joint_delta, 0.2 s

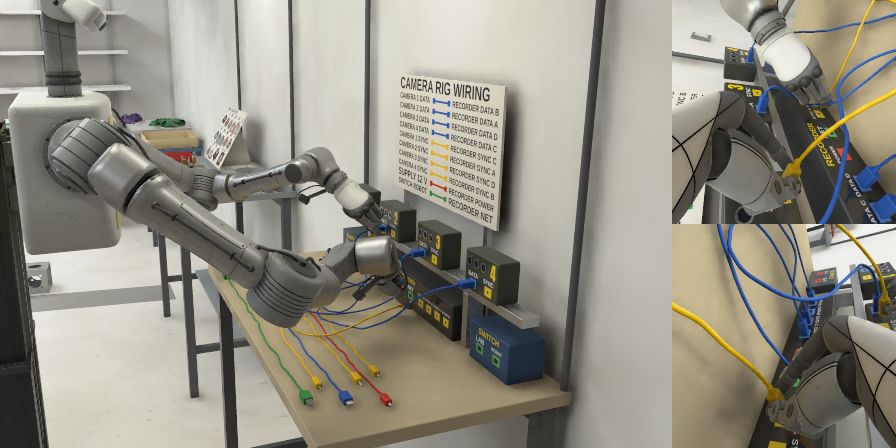R joints 45 37 -59 89 48 -31 -41, 752 -88 45, 64 0 -77, 4 100 3, 1, tips 16 38 134, 18 62 136, 7 49 67, -11 47 60. L joints 46 33 -40 99 52 -54 -47, 752 75 171, 64 -1 -77, -2 100 -3, 2, tips 17 -38 134, 18 -63 135, 7 -49 67, -11 -47 59. Torso joints 821. Base. Camera 57 -1441 652, 35 90 -27, 93 -36 0

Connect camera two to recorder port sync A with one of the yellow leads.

R500500500500500500500499t502518494i502482493m500500500r500500500 L501500500497502501498498t504485495i502516494m500500500r500500500
